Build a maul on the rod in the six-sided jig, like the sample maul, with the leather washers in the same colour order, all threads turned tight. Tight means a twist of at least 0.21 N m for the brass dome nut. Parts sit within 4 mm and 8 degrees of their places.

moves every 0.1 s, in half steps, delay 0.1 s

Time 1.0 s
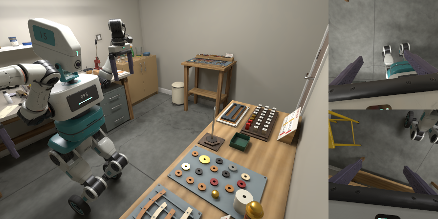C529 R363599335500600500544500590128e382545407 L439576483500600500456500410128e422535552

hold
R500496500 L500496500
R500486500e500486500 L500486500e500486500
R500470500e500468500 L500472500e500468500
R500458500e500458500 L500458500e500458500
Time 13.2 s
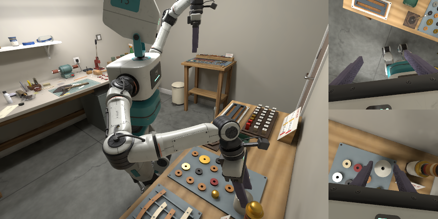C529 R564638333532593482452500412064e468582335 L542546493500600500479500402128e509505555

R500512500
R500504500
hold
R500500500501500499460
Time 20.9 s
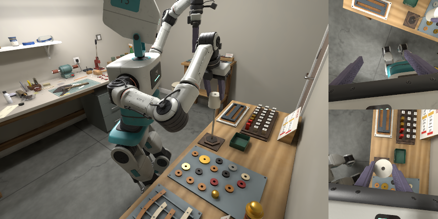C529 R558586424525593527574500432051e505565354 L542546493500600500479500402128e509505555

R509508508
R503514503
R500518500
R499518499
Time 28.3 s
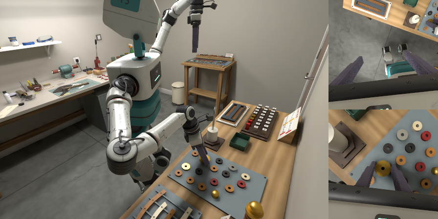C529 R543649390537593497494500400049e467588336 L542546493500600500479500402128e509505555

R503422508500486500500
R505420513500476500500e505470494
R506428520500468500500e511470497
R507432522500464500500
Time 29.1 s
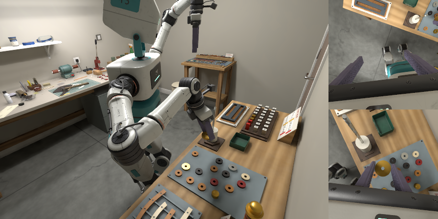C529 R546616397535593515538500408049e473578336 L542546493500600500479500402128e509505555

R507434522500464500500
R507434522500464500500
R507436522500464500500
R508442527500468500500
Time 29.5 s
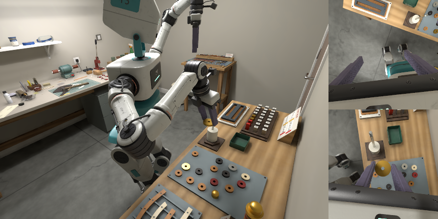C529 R547602402529593524563500422049e481574339 L542546493500600500479500402128e509505555

R511454535500472500500
R519474553500482500500
R525492567500492500500
R522500559
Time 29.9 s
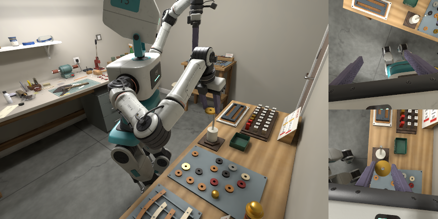C529 R550595412525593528573501432049e490572343 L542546493500600500479500402128e509505555

R516502539
R508502518
hold
hold
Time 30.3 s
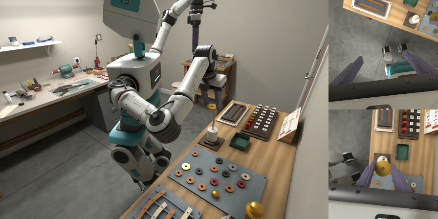C529 R553596419525593528573500432049e498571348 L542546493500600500479500402128e509505555

R500498500
hold
R506498505
R510500512
R518500522
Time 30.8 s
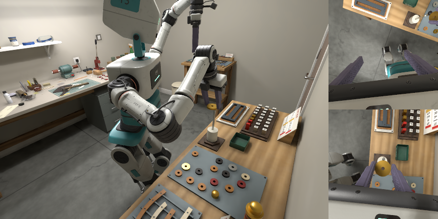C529 R554596420525593528573500432049e498571348 L542546493500600500479500402128e509505555

R525500529
R524498525
R516500515
R506508505
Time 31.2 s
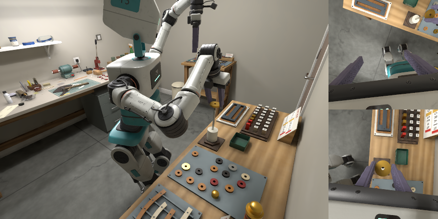C529 R559596425525593527573500432049e504571353 L542546493500600500479500402128e509505555

R501516501
R500518500
R500518500
hold
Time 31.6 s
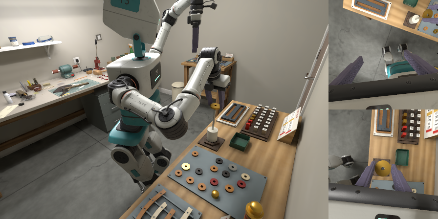C529 R559599425525593528573500432049e504572353 L542546493500600500479500402128e509505555

hold
R500500500
hold
R500502500
R500512500
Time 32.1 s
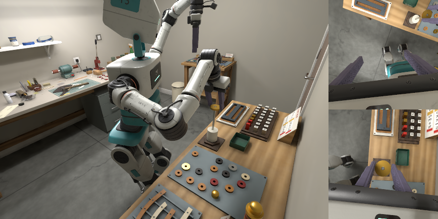C529 R559600425525593528573500432049e503573353 L542546493500600500479500402128e509505555

R499526499
R499550499
R500572500
R500584500
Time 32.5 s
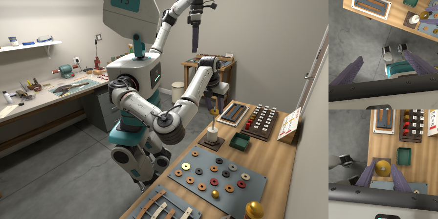C529 R559609425525593528573500432049e502576352 L542546493500600500479500402128e509505555

R500584500e480534489
R500578500
R499566501
R500546500
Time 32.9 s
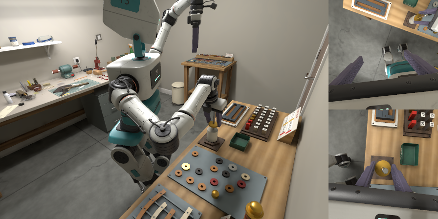C529 R559628425525593528573500432049e497586350 L542546493500600500479500402128e509505555

R500526500499500499511
R500512500
R500504500500500500500
hold
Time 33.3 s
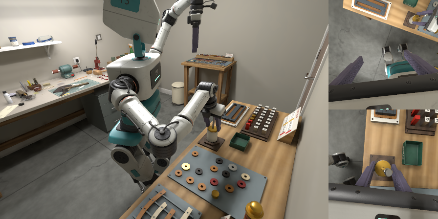C529 R559632425526593527573500432050e497587350 L542546493500600500479500402128e509505555

hold
hold
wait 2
R490496490
R481494477
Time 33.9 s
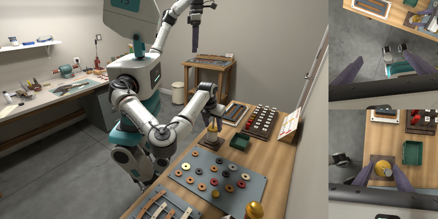C529 R558632425525593527573500432060e496587349 L542546493500600500479500402128e509505555

R467492456
R464494439500502500486
R484500426500508500500
R512508416500514500500
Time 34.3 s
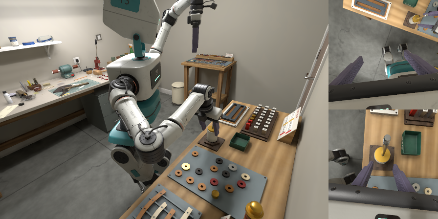C529 R552631414526593527572499431060e487586343 L542546493500600500479500402128e509505555

R536516414501518501500
R548522413500520500500
R553522413500520500500
R553522413500520500500
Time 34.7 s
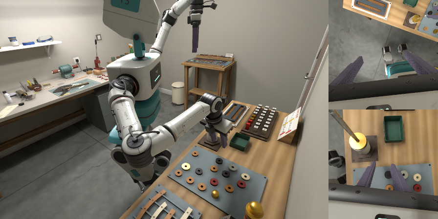C529 R560634395529593524562500422046e479585339 L542546493500600500479500402128e509505555

R548526422499518499500
R540530433499514499500
R525530455497508500500
R510526477
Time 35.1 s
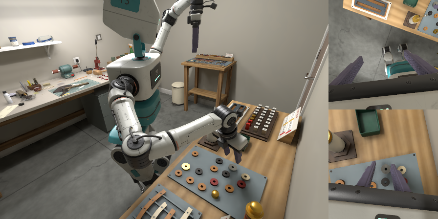C529 R570640379532593520553501415046e478586339 L542546493500600500479500402128e509505555

R502516491
R500506497
hold
hold
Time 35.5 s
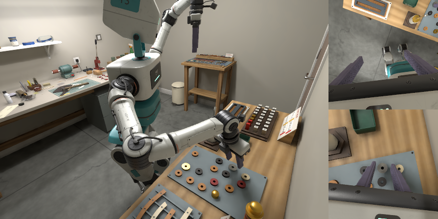C529 R571643377532593519552500415046e479588340 L542546493500600500479500402128e509505555

R500510500
R500522500
R499530501
R499530501
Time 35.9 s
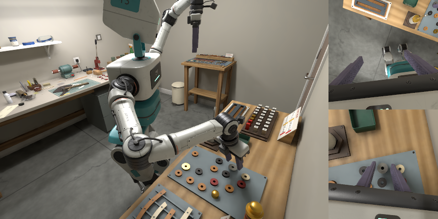C529 R571646377532593519552500415046e478588340 L542546493500600500479500402128e509505555

R501522501
R500514500
hold
hold
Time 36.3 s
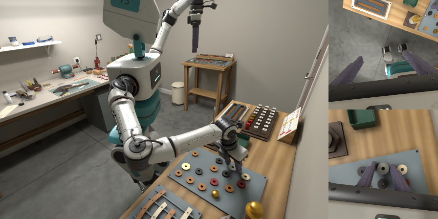C529 R571651377532593519552500415046e478590340 L542546493500600500479500402128e509505555

hold
R500500500500500500460
R500500500500500500460
R500500500500500500460
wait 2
R501500501500500500490
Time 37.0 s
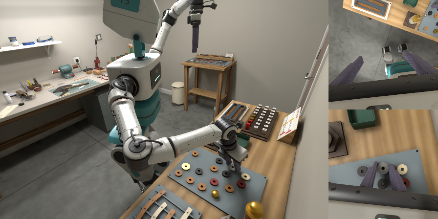C529 R571651377532593519552500415033e478590340 L542546493500600500479500402128e509505555

R501500501501500499490
R500500500501500499490
hold
hold
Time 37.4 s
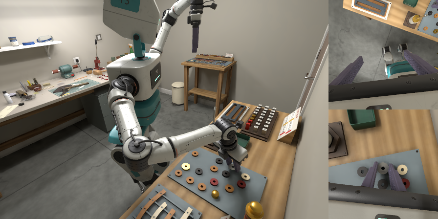C529 R571651377532593520552500415033e478590340 L542546493500600500479500402128e509505555

hold
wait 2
R500488500
R500472500
R499444507
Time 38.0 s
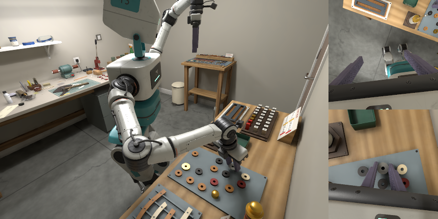C529 R571649377532593520552500415033e478590340 L542546493500600500479500402128e509505555

R496424519499496501500e511468497
R493416534499492501500
R488418549500488500500
R485418557500486500500
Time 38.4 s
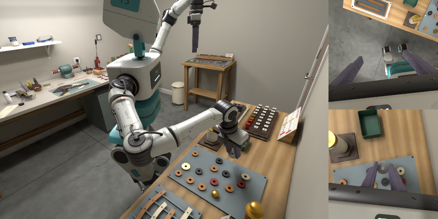C529 R569633383531593520556500417033e480584339 L542546493500600500479500402128e509505555

R485420560501486501500
R485420560501486501500
R485420560500486500500
R487420561500486500500
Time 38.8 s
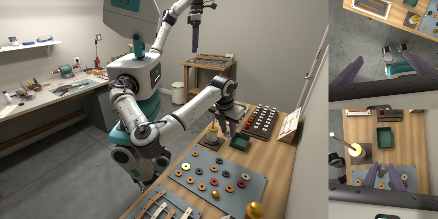C529 R566615396529593524564500423033e486579341 L542546493500600500479500402128e509505555

R485422563500486500500
R484428564500488500500
R483436569501488501500
R482460573501492501500
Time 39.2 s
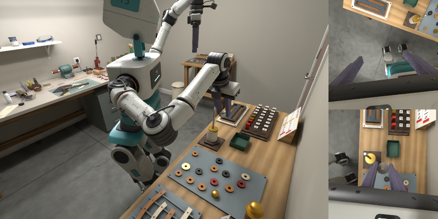C529 R562598410526593526571499430033e495573346 L542546493500600500479500402128e509505555

R482486573500496500500
R487500559
R492504539
R495510517
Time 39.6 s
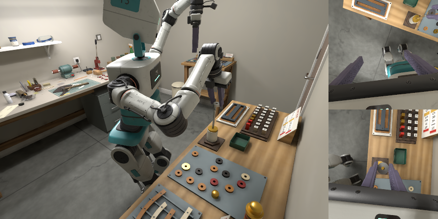C529 R559595424525593527573499432033e503569352 L542546493500600500479500402128e509505555

R499518504
R500522500
R501520499
R500512500
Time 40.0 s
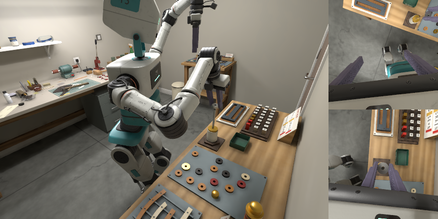C529 R559599425525593527573500432033e503571353 L542546493500600500479500402128e509505555

R500504500
hold
hold
R499510499
R499526499
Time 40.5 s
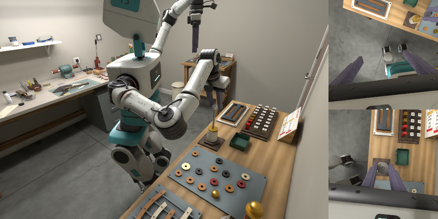C529 R559600425525593527573500432033e503572352 L542546493500600500479500402128e509505555

R500548500
R501568501
R500580500
R500582500
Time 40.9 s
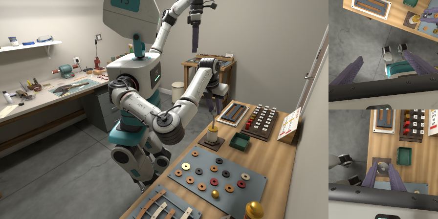C529 R559613425525593527573500432033e500579351 L542546493500600500479500402128e509505555

R500574500
R500562500
R500542500
R500524500500500500513
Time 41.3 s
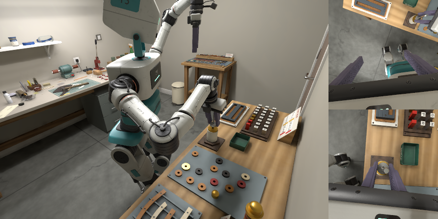C529 R559627425525593527573500432033e497585350 L542546493500600500479500402128e509505555

R500510500
hold
hold
hold
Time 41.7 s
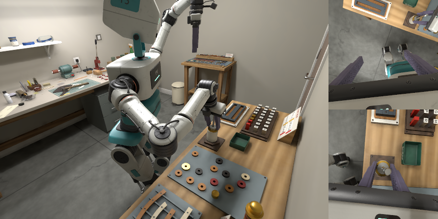C529 R559630425525593527574500432046e497586350 L542546493500600500479500402128e509505555

hold
R493496490
R484492479
R473492461500502500500
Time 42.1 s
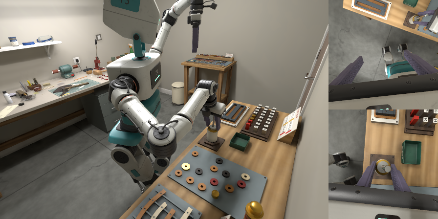C529 R558629424525593527573500432046e496586349 L542546493500600500479500402128e509505555

R472494444500506500496
R489508430500514500500
R505524421501520501500
R517534414501524501500
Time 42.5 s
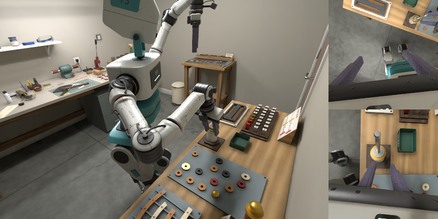C529 R554630411528593525568500427042e486585342 L542546493500600500479500402128e509505555

R521536413500524500500
R520540420499522499500e464494486
R516542430499518499500
R510536454500510500500
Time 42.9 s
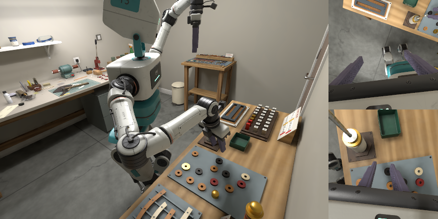C529 R558638393532593521555500416042e475585338 L542546493500600500479500402128e509505555

R502526477500504500500
R500514492
hold
R500500500
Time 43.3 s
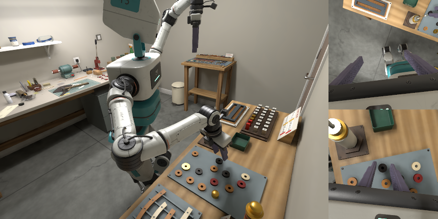C529 R559643388532593520552500414042e472585337 L542546493500600500479500402128e509505555

hold
R500502500
R500512500
R500522500
R501528501
R501530501
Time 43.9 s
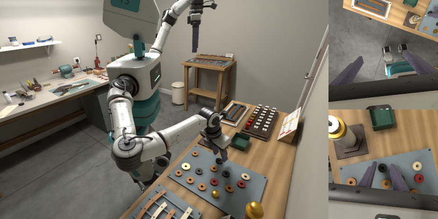C529 R559646388532593520552500415042e472586337 L542546493500600500479500402128e509505555

R500524500
R499514499
hold
hold
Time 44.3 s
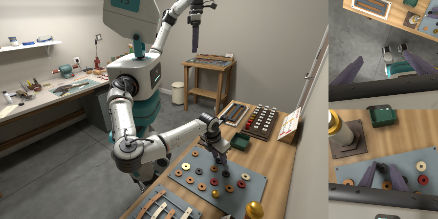C529 R559651388532593520552500415042e472588337 L542546493500600500479500402128e509505555

R500500500500500500460
R500500500500500500460
R500500500500500500460
hold
R500500500500500500471
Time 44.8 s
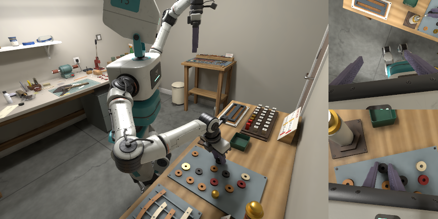C529 R559651388532593520552500415029e472588337 L542546493500600500479500402128e509505555

hold
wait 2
R500486500
R501468501
R500440508500498500500
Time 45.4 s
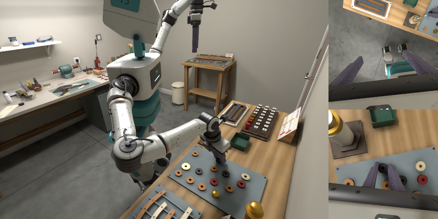C529 R559649388532593520552500415029e472588337 L542546493500600500479500402128e509505555

R499418516499494501500
R500406530499490501500
R500406544500486500500
R500406550501484501500
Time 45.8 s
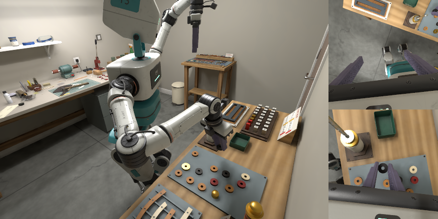C529 R559631393531593521557500418029e475583338 L542546493500600500479500402128e509505555

R499406551501484501500
R499406551500484500500
R499408551500484500500
R501412552500484500500
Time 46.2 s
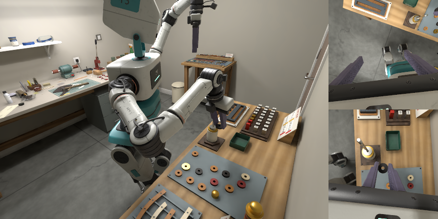C529 R559607405528593525567500426029e489576343 L542546493500600500479500402128e509505555

R501420555500486500500e551458531 Le501500501
R500448568500490500500
R499476575500494500500
R501496561
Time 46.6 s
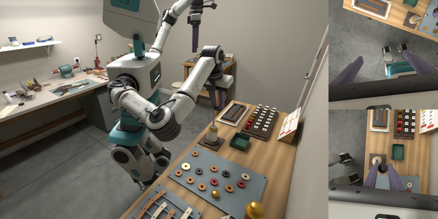C529 R559595418525593527573500432029e498570348 L542546493500600500479500402128e509505555

R502502540
R501512520
R500520506
R500524500
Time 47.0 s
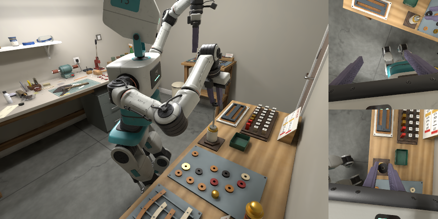C529 R559597425525593527573500432029e503570353 L542546493500600500479500402128e509505555

R500520497
R499512499
R500504500
hold
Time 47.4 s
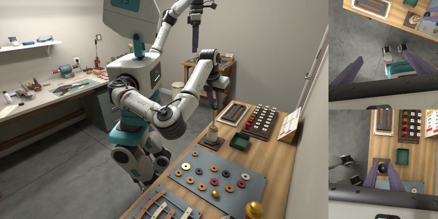C529 R559600425526593527573500432029e502571352 L542546493500600500479500402128e509505555

hold
R500510500
R500522500
R500544500
R500562500
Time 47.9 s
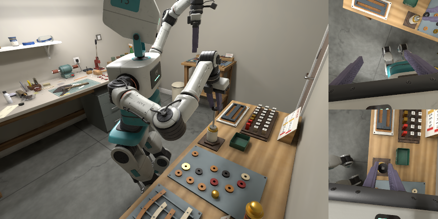C529 R559604425526593527573500432029e502574351 L542546493500600500479500402128e509505555

R500574500
R500576500
R500570500
R500556500
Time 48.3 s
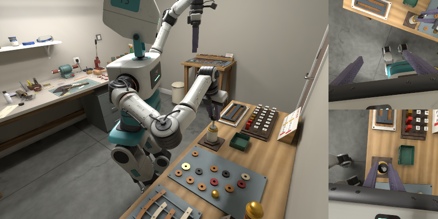C529 R559620425525593527573500432029e498582350 L542546493500600500479500402128e509505555

R500538500
R500522500500500500513
R500510500
hold
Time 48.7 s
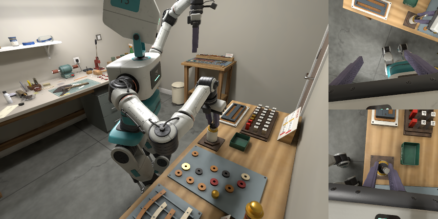C529 R559627425525593527573500432029e497584349 L542546493500600500479500402128e509505555

hold
hold
hold
R490496490
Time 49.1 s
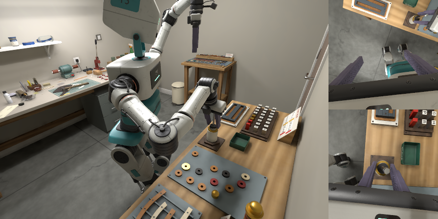C529 R559627425525593527573500432042e497584349 L542546493500600500479500402128e509505555

R481494477
R469494455
R463496433500504500500
R471506416500510500500
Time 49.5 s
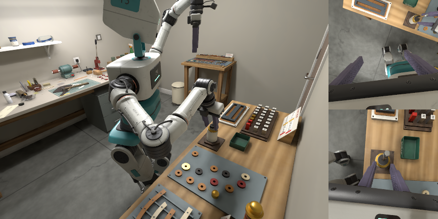C529 R554626418526593527573500432042e492584345 L542546493500600500479500402128e509505555

R484516406501512501500
R491522401500514500500
R491524401500514500500
R491524401500514500500
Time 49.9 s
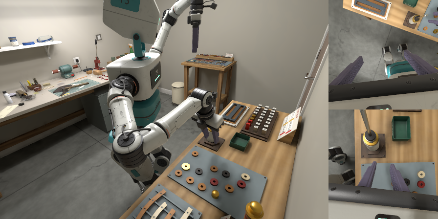C529 R550630397528593525566500425042e474582337 L542546493500600500479500402128e509505555

R491524401500514500500
R491524401499516501500
R491526401499516501500
R491530410500512500500
